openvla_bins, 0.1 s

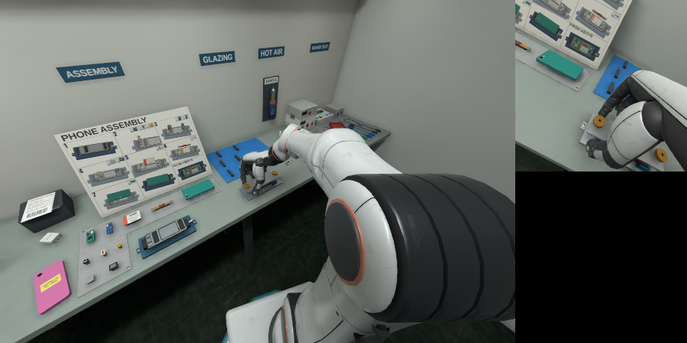R -32 59 737, -17 83 54, -60 -52 61, 27, tips 20 34 176, 21 104 178, 10 62 96, -15 59 85, -32 58 77. Camera 580, 0 -76 -65

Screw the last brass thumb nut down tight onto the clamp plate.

130 128 128 128 128 128 50 128 128 128 128 128 128 128 128 130 128 128 129 128 128 128
